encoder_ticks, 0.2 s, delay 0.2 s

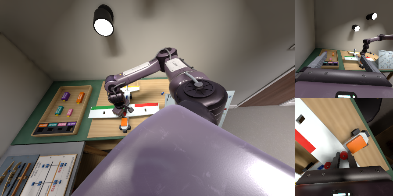R joints 69 50 -93 106 -75 -18 135, 409 -205 97, 0 0 -100, -14 99 0, 24. L joints -33 67 44 93 -59 61 -136, 449 399 402, 48 -88 -7, -87 -48 11, 110. Torso joints 828. Base. Head -53 55. Camera 97 -55 729, 34 -46 -82, -80 -60 0
2834,2622,993,3249,1195,1848,3586,24,1674,2807,2550,3108,1371,2739,501,110,828,0,0,2048,1442,2672

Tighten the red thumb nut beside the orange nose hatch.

2833,2623,994,3249,1195,1848,3590,37,1674,2807,2551,3107,1371,2739,500,110,828,0,0,2048,1442,2672
